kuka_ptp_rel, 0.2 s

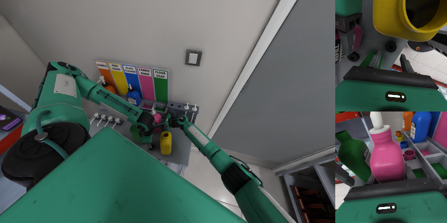R joints 43 -14 -75 51 -66 42 -86, 455 374 88, -27 91 -30, 96 28 -1, 62. L joints 80 68 -124 135 54 -64 19, 325 303 89, 0 0 -100, -84 -54 0, 55. Torso joints 711. Base. Camera 119 45 738, 54 35 -76, 55 -84 0

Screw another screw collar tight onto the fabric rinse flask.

R: PTP_REL {A1 -0.10, A2 -0.03, A3 0.04, A4 -0.14, A5 0.03, A6 0.04, A7 -0.21}
R: GRIP(57.5)
L: PTP_REL {A1 -4.18, A2 -1.39, A3 0.90, A4 -2.40, A5 -2.87, A6 1.53, A7 0.62}
SET_torso({t1 1.3})
